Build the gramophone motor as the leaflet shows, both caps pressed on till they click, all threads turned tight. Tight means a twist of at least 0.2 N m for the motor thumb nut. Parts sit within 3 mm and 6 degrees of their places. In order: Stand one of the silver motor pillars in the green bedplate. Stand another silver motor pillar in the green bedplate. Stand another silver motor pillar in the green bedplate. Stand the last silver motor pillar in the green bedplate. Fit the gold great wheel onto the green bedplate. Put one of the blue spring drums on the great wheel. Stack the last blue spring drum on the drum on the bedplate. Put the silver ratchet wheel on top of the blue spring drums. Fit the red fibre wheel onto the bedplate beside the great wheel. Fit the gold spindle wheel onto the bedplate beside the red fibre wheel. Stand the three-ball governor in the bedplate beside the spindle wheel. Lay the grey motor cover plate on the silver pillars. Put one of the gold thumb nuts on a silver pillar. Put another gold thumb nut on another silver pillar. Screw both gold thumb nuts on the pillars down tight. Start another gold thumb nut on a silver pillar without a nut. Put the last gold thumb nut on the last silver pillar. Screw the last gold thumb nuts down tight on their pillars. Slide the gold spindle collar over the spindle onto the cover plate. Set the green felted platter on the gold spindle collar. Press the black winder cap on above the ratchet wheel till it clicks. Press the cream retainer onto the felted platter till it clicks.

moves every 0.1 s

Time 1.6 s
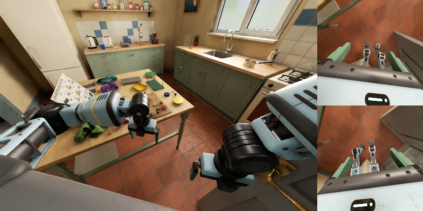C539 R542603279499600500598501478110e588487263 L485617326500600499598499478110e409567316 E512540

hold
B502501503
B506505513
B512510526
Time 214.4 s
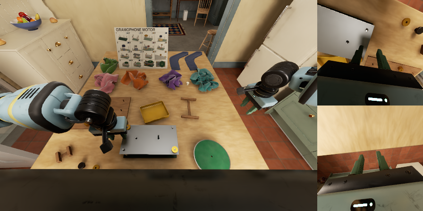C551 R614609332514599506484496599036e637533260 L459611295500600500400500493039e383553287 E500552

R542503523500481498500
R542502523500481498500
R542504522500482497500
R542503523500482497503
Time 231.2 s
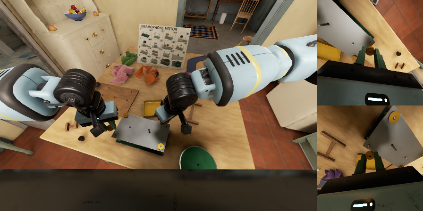C551 R509601311488598517417500444023e589523299 L453599300500600500403500475024e378546283 E500552

hold
hold
R500507499 L500507500
R500514500500501500500 L500514501500501500500
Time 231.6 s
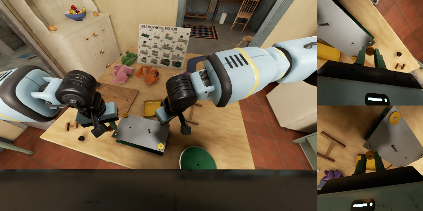C551 R509603311489598517417500444023e588524299 L453601301500600500403500476024e378547283 E500552

R500511500 L500511501
R500503500
hold
L500500499
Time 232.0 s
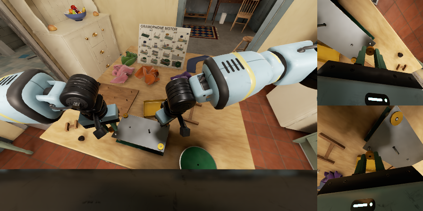C551 R509605311489598518417500445023e588525300 L453603301500600500403500476024e378548283 E500552

R500501500 L500502500
R500507500 L500509500
R500512500 L501517500
R500511500 L501519501
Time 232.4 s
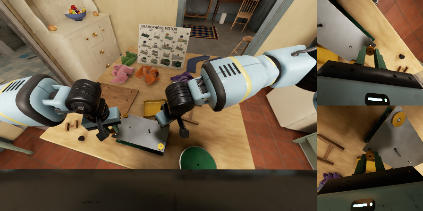C551 R509608311489598517417500445023e588527300 L453608300500600500403500476024e378550282 E500552

R500508500 L500516501
R500507500 L500512500
R500506500 L500508500
R500505500 L500507500
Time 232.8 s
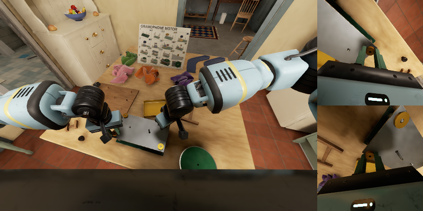C551 R509611311489598518417500445023e587529301 L453613301500600500403500476024e378553282 E500552

R500505500 L500507500
R500504500
L500501499500500500500
hold
hold
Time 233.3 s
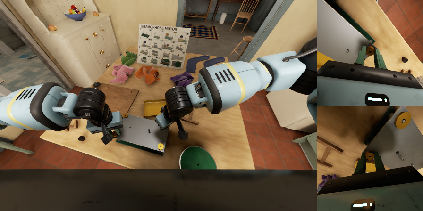C551 R509612312489598518417500445023e587530301 L453614301500600500403500476024e378554282 E500552

R500502499500500500513
hold
hold
hold
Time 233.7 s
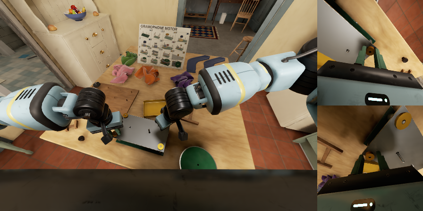C551 R509613311489598518417500445036e587530301 L453614301500600500403500476024e378554282 E500552

R500500500497500498500
R501499500493500495500
R501500500490500493500
R501501499488500492500
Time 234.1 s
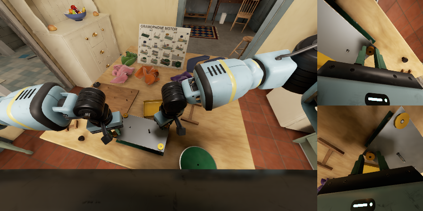C551 R509613311496600506417500445036e584530302 L453614301500600500403500476024e378554282 E500552

R501502499491500494500
R500501499496500497500
hold
hold
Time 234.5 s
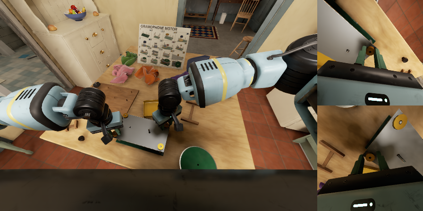C551 R509613311500600500417500445036e581531303 L453614301500600500403500476024e378554282 E500552

R500500501500500500494
hold
R500500500500500500494
hold
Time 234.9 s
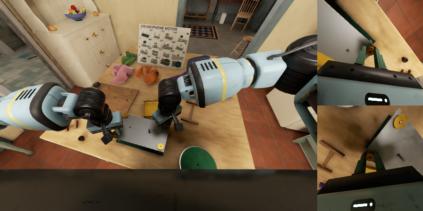C551 R509613311500600500417500444024e581531303 L453614301500600500403500476024e378554282 E500552

R500500500500500500494
hold
hold
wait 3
R500500500501522500490e498495500 L500501499500520500490
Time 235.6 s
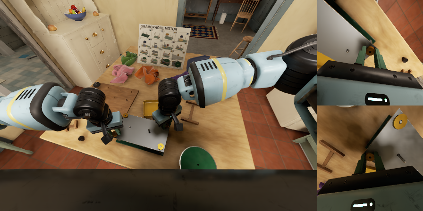C551 R509613311500600500415500448023e581531303 L453614301500600501402500480024e378554282 E500552

R500500500501544500500 L500501499499539500500e501496501
R500500500501551500500 L500501499499546501500
R500500500501551500500 L500501499500547501500
R500500500501552500500e499497500 L500501499500547501500e501493502
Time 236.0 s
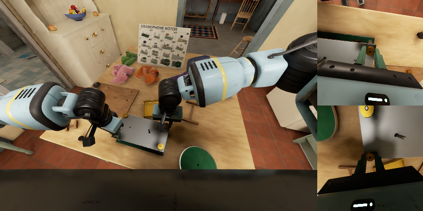C551 R509613311500600500402500522023e581530302 L453614301500600500411500546024e378552282 E500552

R500500500501552500500 L500501499499547501500
R500500500501552500500e497496500 L500501499499547501500
R500500500501552500500 L500501500500547501500
R500500500501551500500e498494499 L500501500500547500500
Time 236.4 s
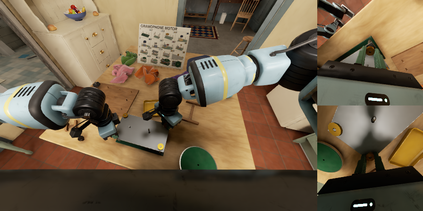C551 R510613311500600500446500584023e581528302 L453614301500600500463500593024e378550283 E500552

R500500500501551500500 L500501500500547500500
R500500500501552500500 L499501500500547501500
R500500500501552500500e498497500 L499501500500547501500
R500500500501552500500 L499501500499547501500
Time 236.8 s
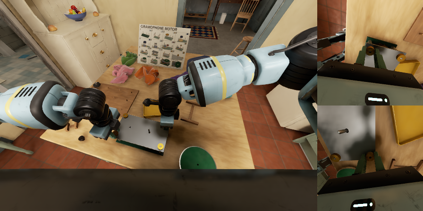C551 R509614311500600500512500599023e580528302 L453614301500600501524499597024e378549283 E500552

R500500500501552499500e497495500 L499501500499546501500e501495502
R500500500501552499500 L500501500500546501500
R500500501501552500500e498493499 L500501500500546501500
R500500501501552500500 L500501500499547501500
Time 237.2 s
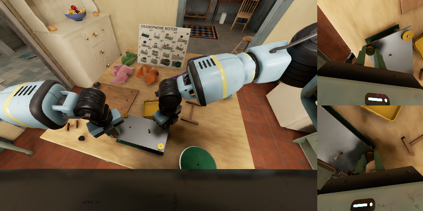C551 R510613311500600499584501554023e579526302 L453614301500600501586500551024e379547284 E500552

R500500501501551499500 L500501500499547501500
R500500501501551499500e497494499 L500501500500546501500e501495502
R500500501501552499500 L500501500500546501500
R500500501501552499500 L500501500499547501500
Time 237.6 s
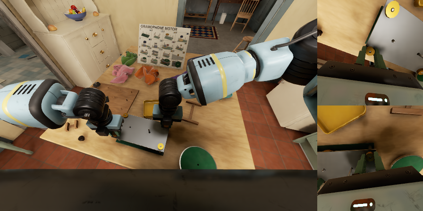C551 R509613311499600499598500479023e578524302 L453614301500600500599500484024e379545284 E500552

R501500501501552499500e496493499 L500501500499547501500
R501500501501552499500 L500501500500547501500
R501499501501552499500e493492499 L500501500500546501500
R501499501501552499500 L500501500500546501500e502495502
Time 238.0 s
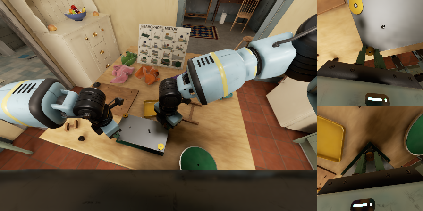C551 R509613310499600499555500416023e577521301 L453614300500600500565500424023e379544284 E500552

R501499501501548499500 L500501500500544501500
R501499501501530499500 L500501500500527500500
R501499501501511499500 L500501500500509500500
hold
